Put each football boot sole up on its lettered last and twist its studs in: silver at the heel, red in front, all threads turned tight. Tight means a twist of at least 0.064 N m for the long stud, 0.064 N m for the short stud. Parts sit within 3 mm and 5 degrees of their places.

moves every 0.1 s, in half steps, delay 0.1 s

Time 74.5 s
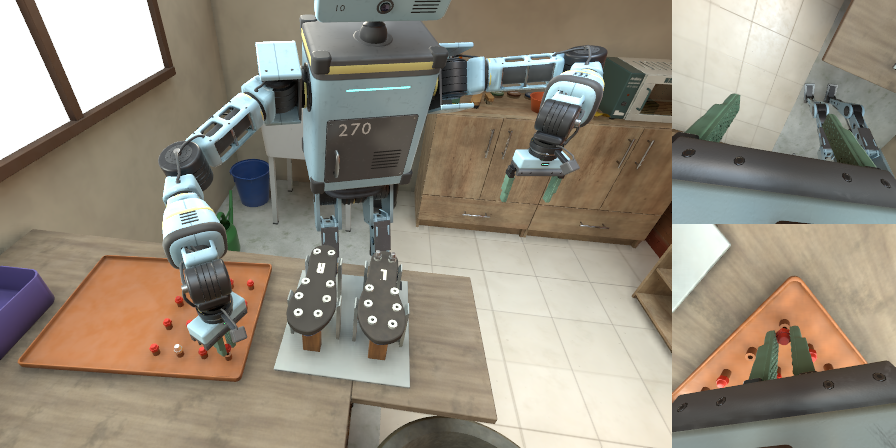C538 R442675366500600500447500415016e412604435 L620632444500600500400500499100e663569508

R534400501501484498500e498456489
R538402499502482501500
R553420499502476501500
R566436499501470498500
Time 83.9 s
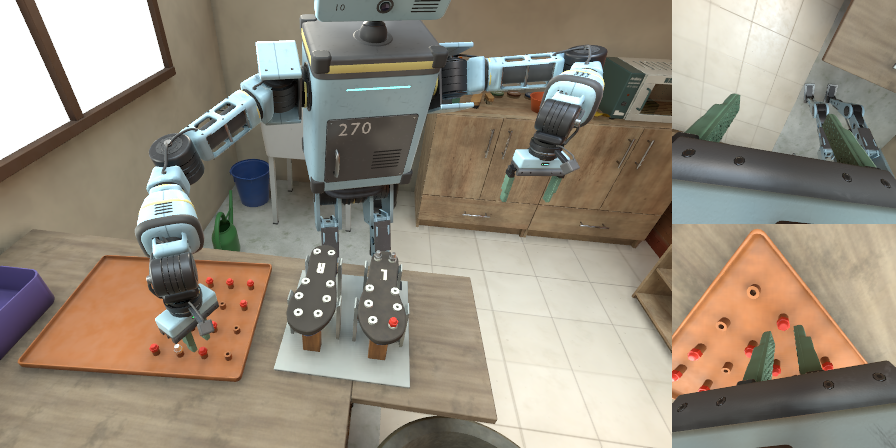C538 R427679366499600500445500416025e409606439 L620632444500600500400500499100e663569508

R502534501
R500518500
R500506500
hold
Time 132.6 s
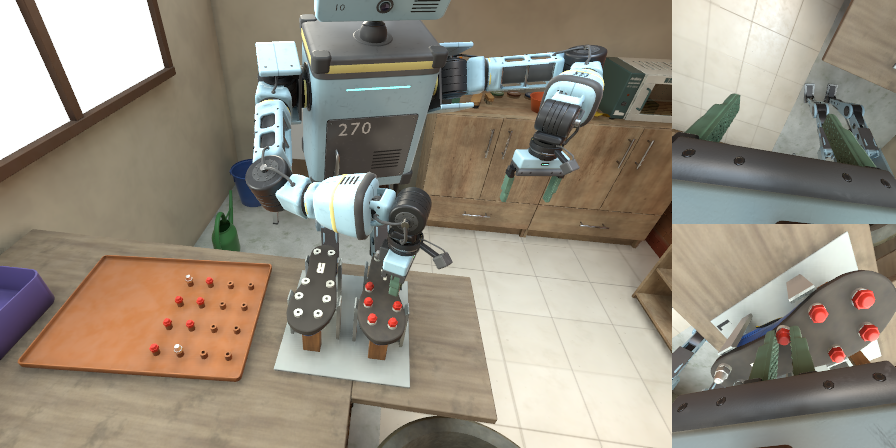C538 R534655388500600500432500426016e466610422 L620632444500600500400500499100e663569508

R499500502497606500500
R499500502498606499500e504512505
R500500500499600502500
R500500500499592502500
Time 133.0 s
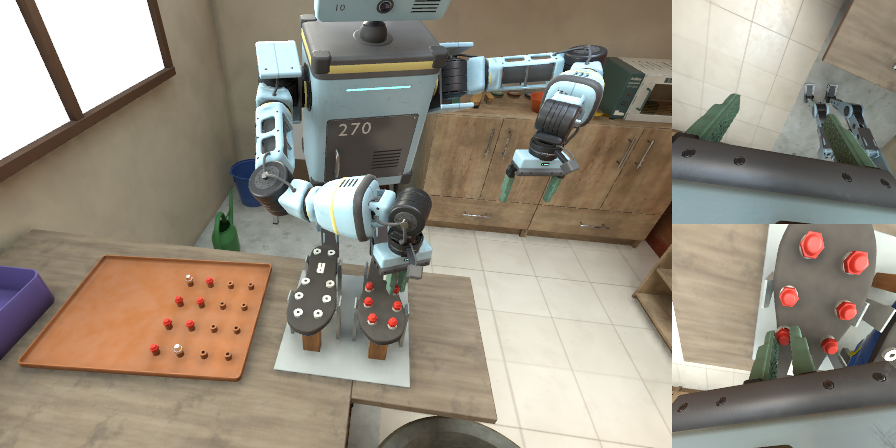C538 R534655388500600500400500497016e467613424 L620632444500600500400500499100e663568508

R500502503499580502500
R500500503499566502500
R499500502500552500500
R500500500498538499500
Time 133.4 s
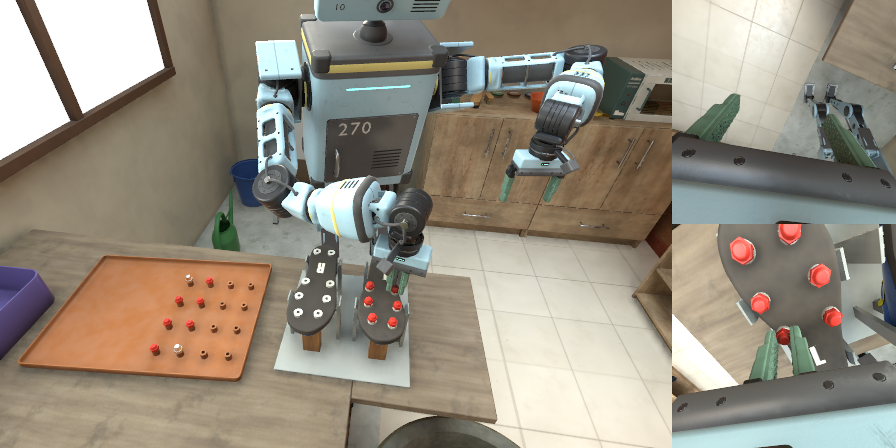C538 R534655389500600500410500543016e468616425 L620632444500600500400500499100e663568508

R500500500499520502500
hold
hold
R500500500500510500500e495496496
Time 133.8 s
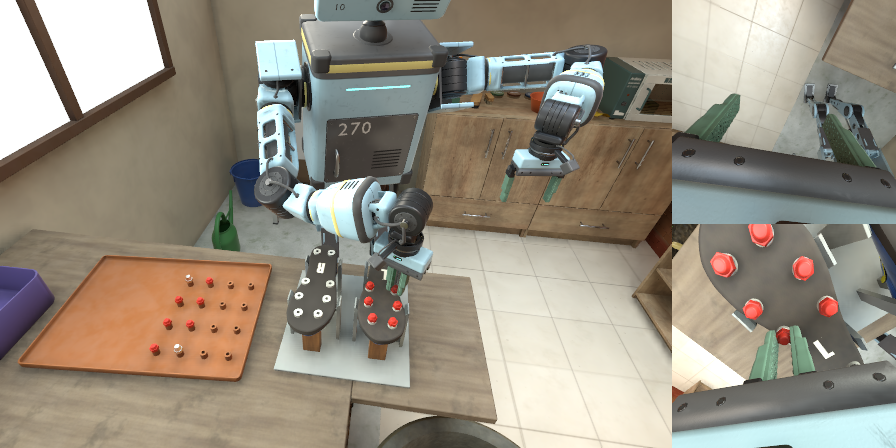C538 R534655389500600500416500554016e469617425 L620632444500600500400500499100e663568508

R500500500500520500500e492492494
hold
R500500500500504500500
hold
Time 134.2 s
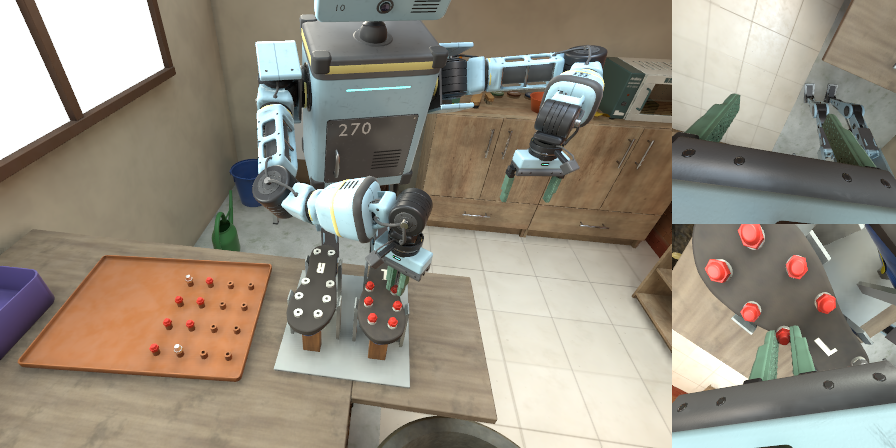C538 R534655389500600500421500562016e468616424 L620632444500600500400500499100e663569508

hold
R500500500500510500500
R500500500500518500500
R500500500500514500500
hold
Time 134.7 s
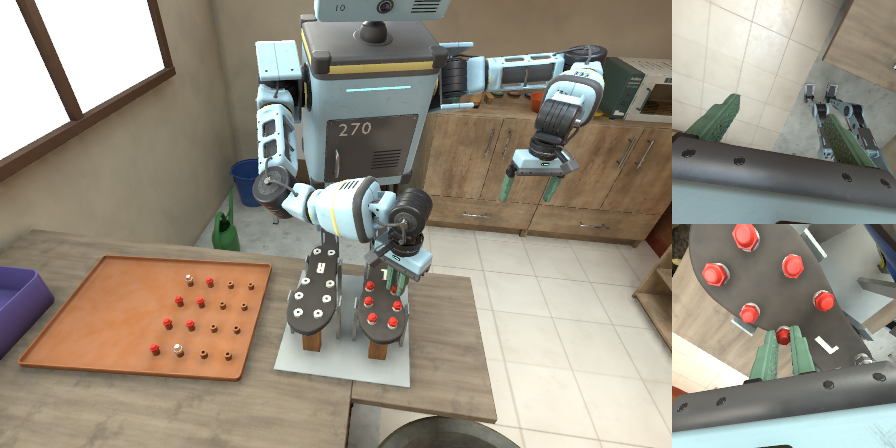C538 R534655389500600501426500567016e468616425 L620632444500600500400500499100e663569508

R500500500500504500500
hold
R500500500500504500500
R500498500
hold
R498498499500500500500
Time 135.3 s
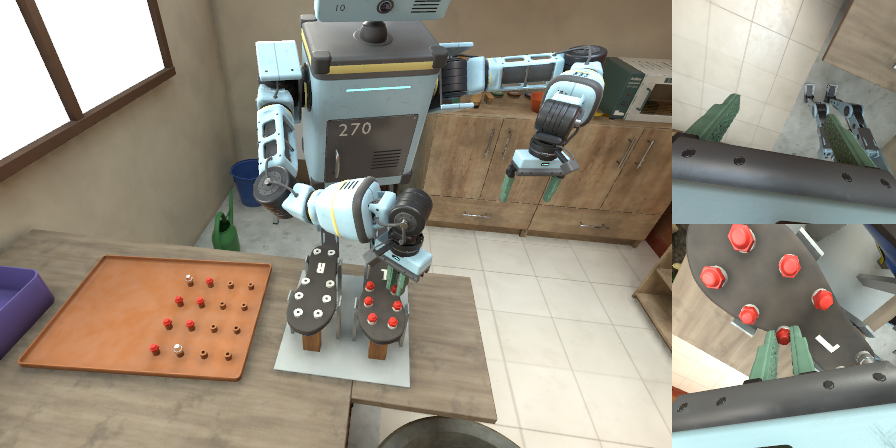C538 R534655389500600501427500568016e468616425 L620632444500600500400500499100e663569508

R498498499500498500500
hold
hold
R500500497
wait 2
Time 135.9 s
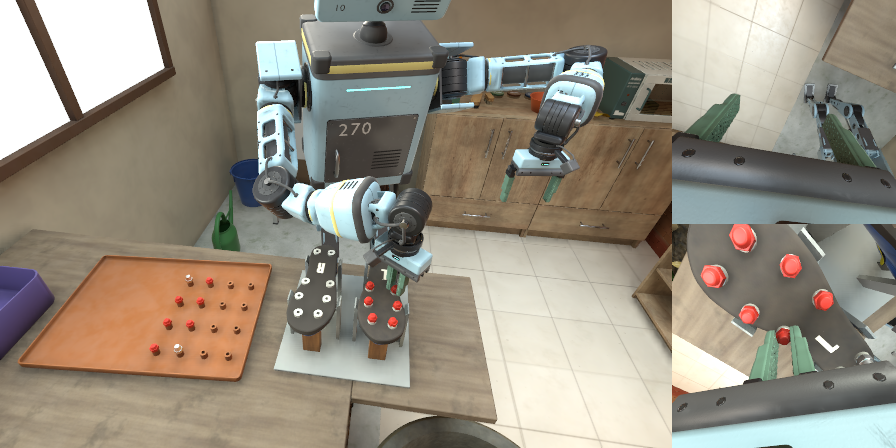C538 R534655389500600501426499567016e468616425 L620632444500600500400500499100e663569508

R498500499499498502510
R498500499499498502509
R500500500
hold
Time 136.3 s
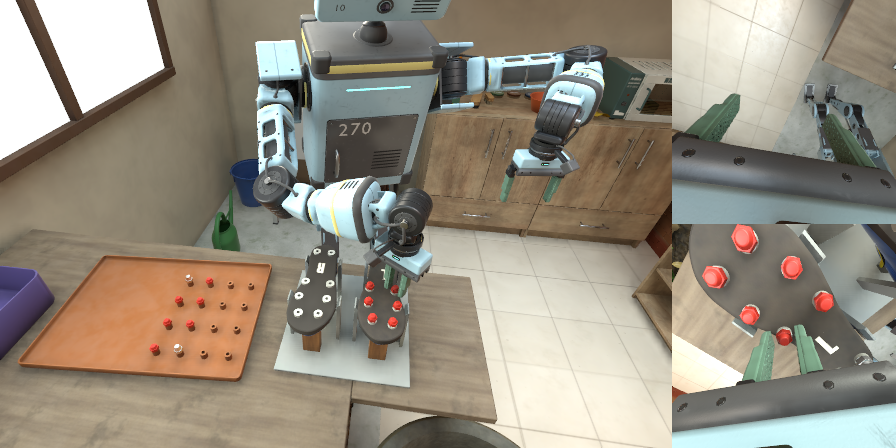C538 R534655388499600500425499566026e468616425 L620632444500600500400500499100e663569508

R499496502
R490474503498498499500e481476488
R476456505498492499500e460454480
R447460511501480498500e430450480
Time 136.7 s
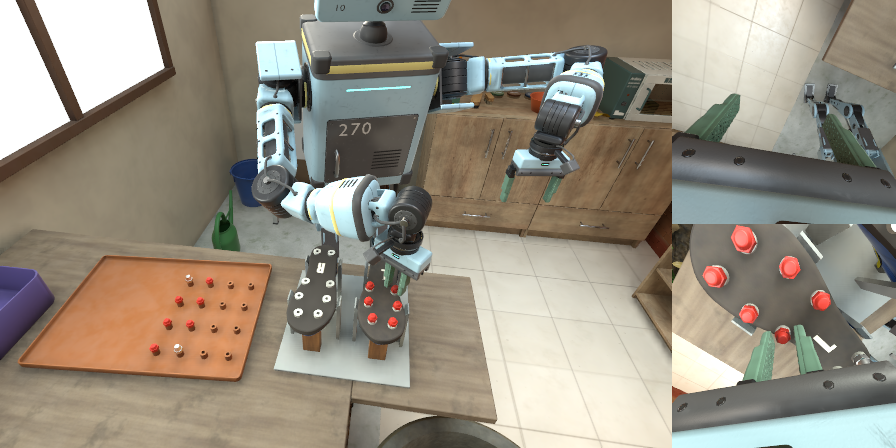C538 R533651389500600499424500565025e464611422 L620632444500600500400500499100e663568508

R421480519503470500500e406464490
R406492522503464500500e398484504
R403496523503464500500
R405498524503464500500
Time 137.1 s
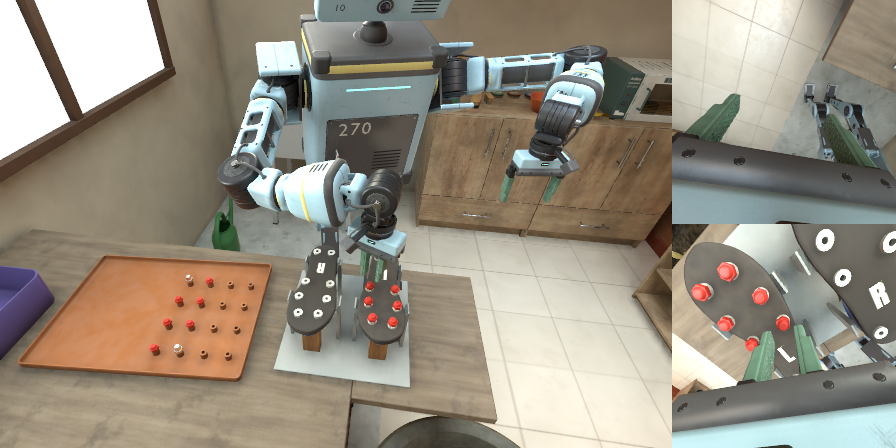C538 R515647393500600500411500546025e442606423 L620632444500600500400500499100e663569508

R405500524502464501500
R405500524502464501500
R405498524501464498500
R403500523501464498500
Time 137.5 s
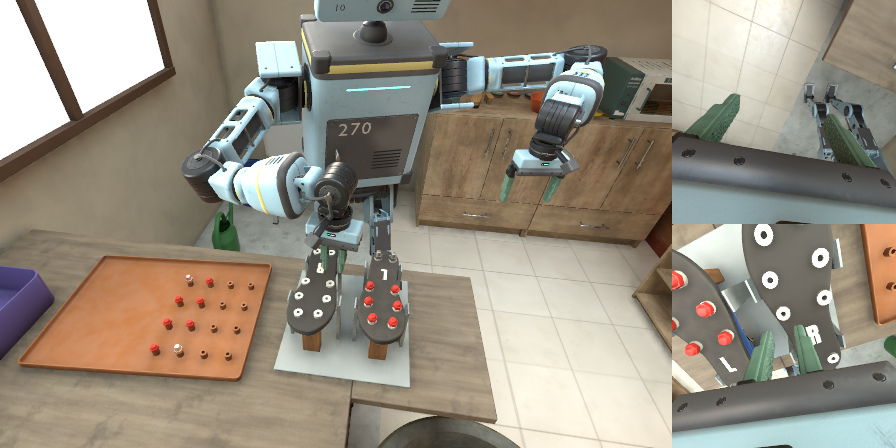C538 R494647398500600500402500520025e422606430 L620632444500600500400500499100e663569508

R403500523502464501500
R405502524502464501500
R405504524502466501500e423474557
R405512524502466501500e426472562
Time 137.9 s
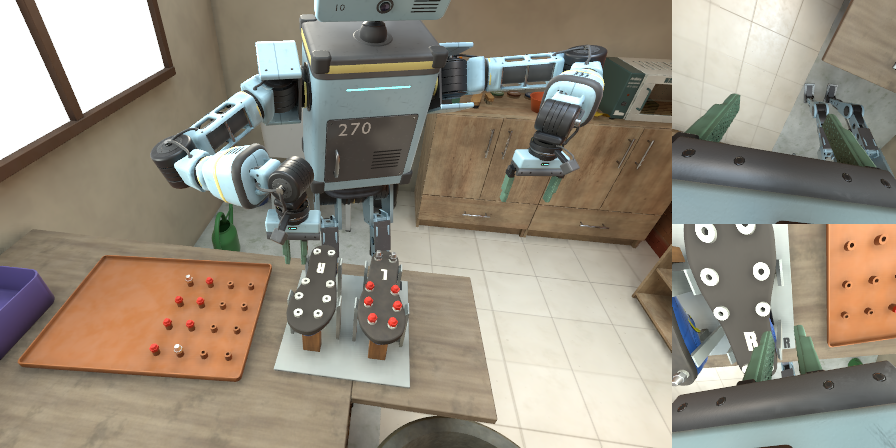C538 R473647403500600500400500492025e403601442 L620632444500600500400500499100e663569508

R405520524502464501500
R405530524503464500500
R405536524501466498500
R406538525500466500500
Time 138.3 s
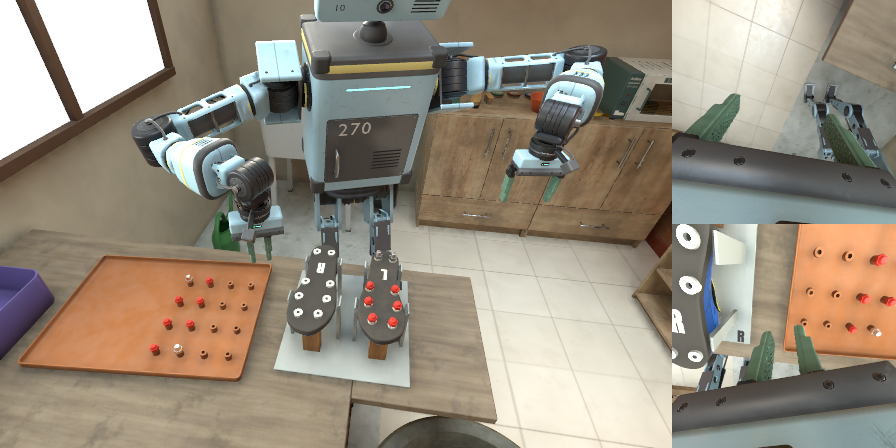C538 R452653408500600500406500466025e389596458 L620632444500600500400500499100e663569508

R408540524500464500500
R408542524502464501500
R408542524502466501500
R408540524500466500500
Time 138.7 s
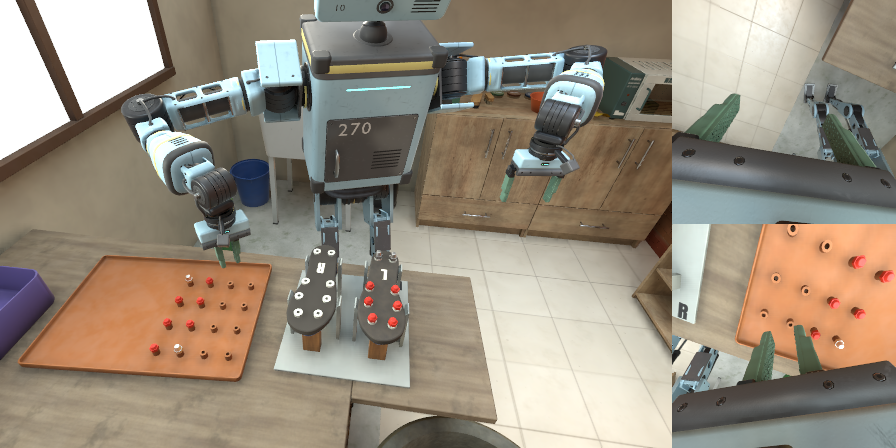C538 R431662414500600500419500442025e382589472 L620632444500600500400500499100e663569508

R408542524500468500500
R413540523500468500500
R419540522501468498500
R430534517500472500500
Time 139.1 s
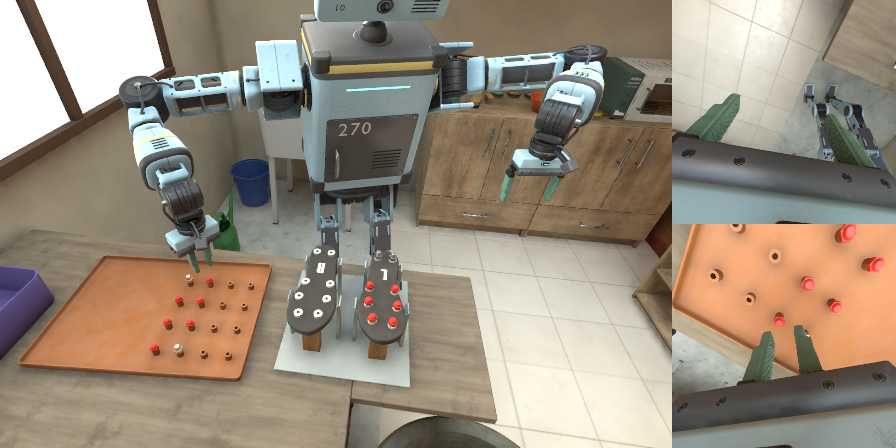C538 R412671418500600500435500424025e379583480 L620632444500600500400500499100e663569508

R446526515500480500500
R471514509500488500500
hold
hold
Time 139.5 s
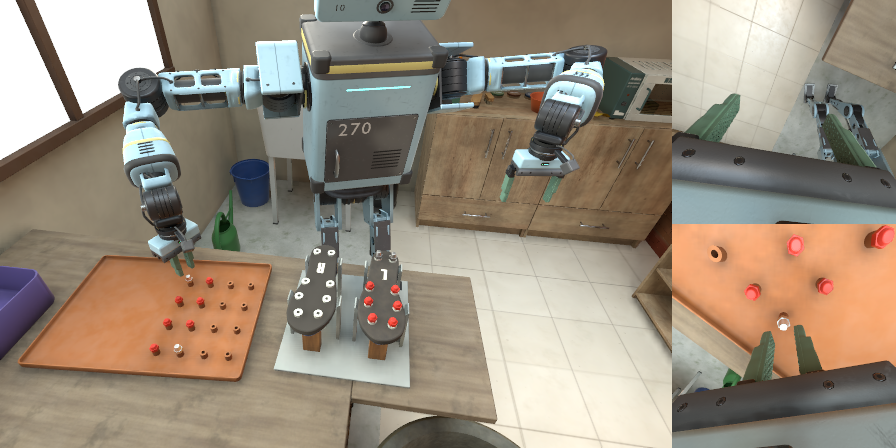C538 R402676421500600500446500416025e378581482 L620632444500600500400500499100e663569508

hold
hold
R503522500502502501500
R503544500
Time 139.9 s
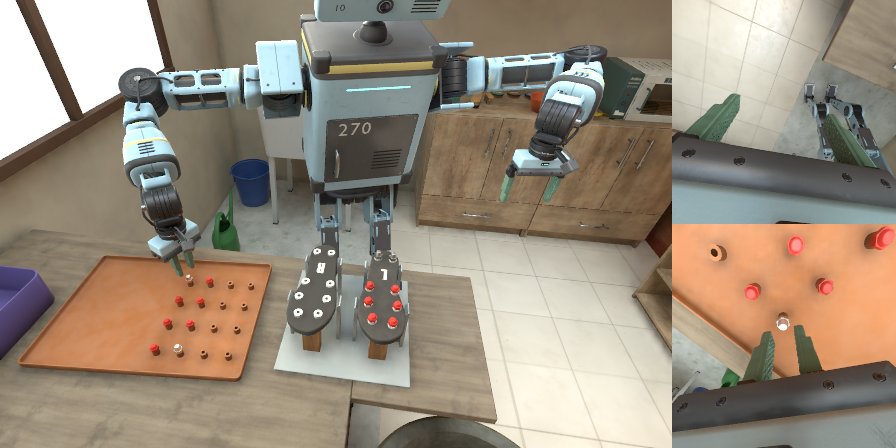C538 R402678421500600500445500416025e378582481 L620632444500600500400500499100e663569508

R500546500
R500534500
R500518500
hold
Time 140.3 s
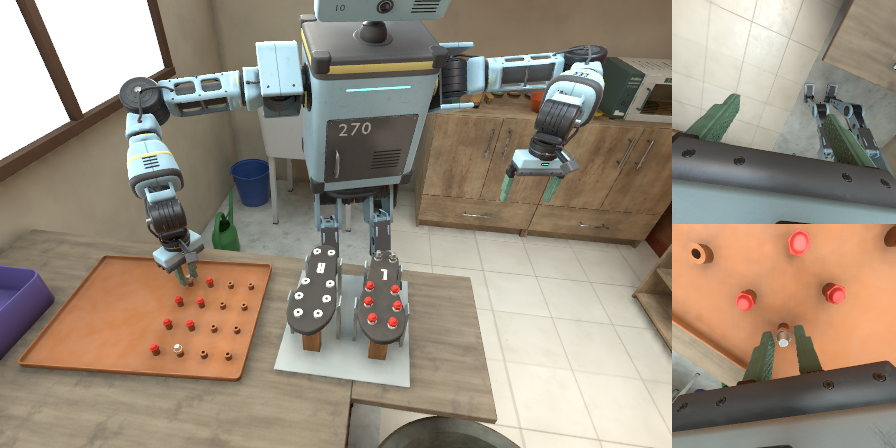C538 R403685421500600501445500416025e379586479 L620632444500600500400500499100e663569508

R500500500
R500500500500500500475
hold
hold
hold
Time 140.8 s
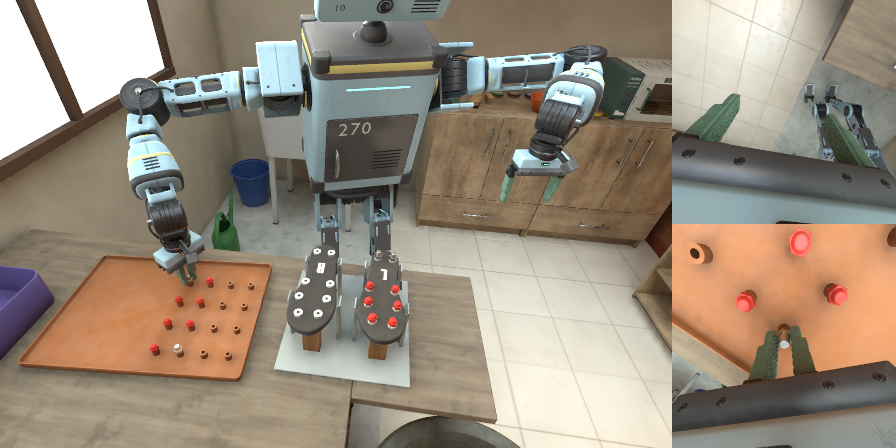C538 R403685421500600501445500416016e379586479 L620632444500600500400500499100e663569508

R500494500
R507470500500498500500
R518444499500492500500
R540436500500480500500
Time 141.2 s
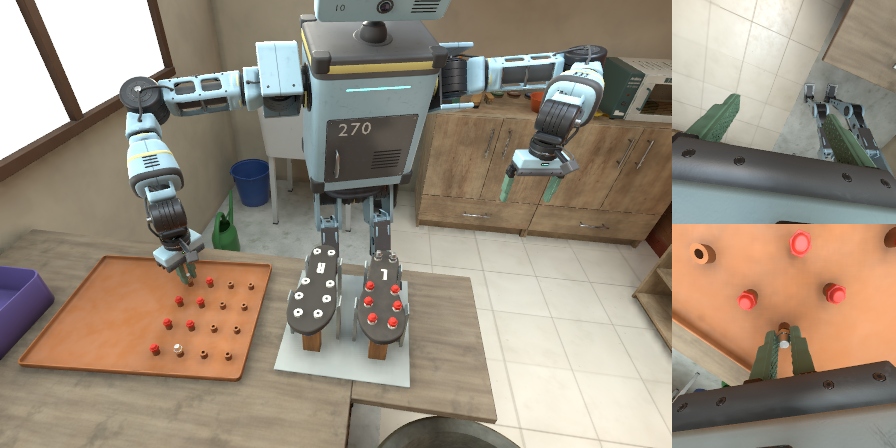C538 R404681421499600500446500416016e379583480 L620632444500600500400500499100e663569508

R563440499501470498500
R573452499501466498500
R573462499501464498500
R573466499500464500500
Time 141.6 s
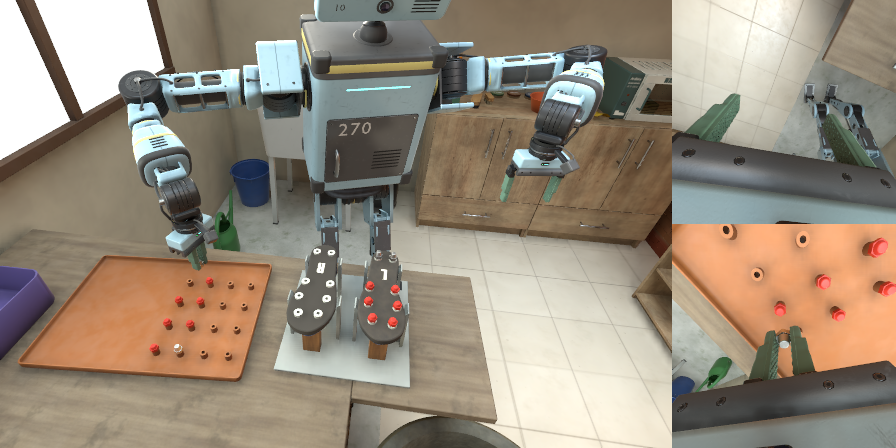C538 R417669421500600500467500406016e379583479 L620632444500600500400500499100e663569508

R576468499500464500500
R576468499501464498500
R573468499501464498500
R573470499501464498500
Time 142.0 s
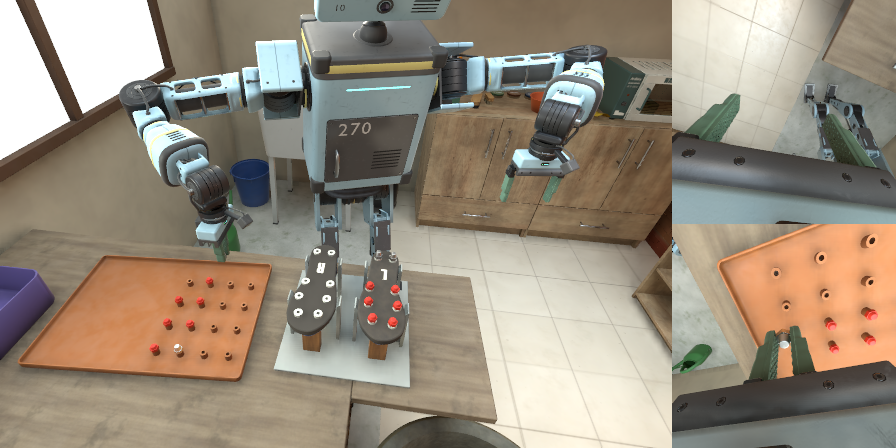C538 R433661421500600500495500400016e381589473 L620632444500600500400500499100e663569508

R576470499500464500500
R576468499500464500500e525526449
R574468501501464498500e531522445
R574468501501464498500
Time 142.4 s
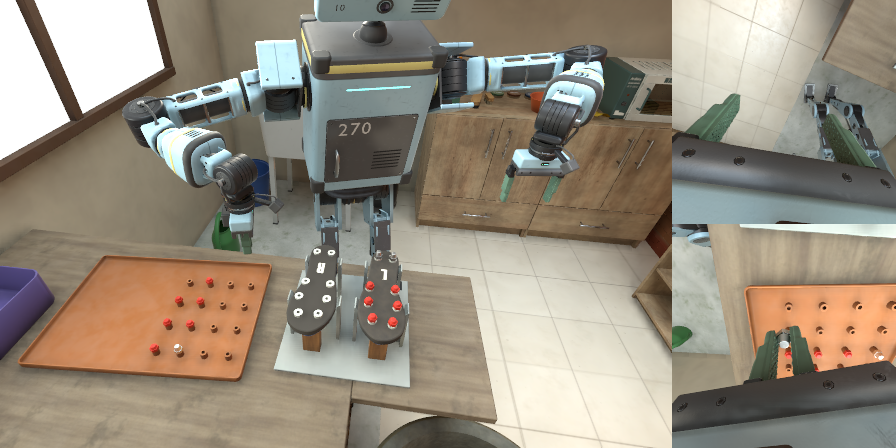C538 R450654421500600500523500403016e387595462 L620632444500600500400500499100e663568508

R574470501500464500500
R574474501500464500500
R574484501501466498500
R574492501501466498500
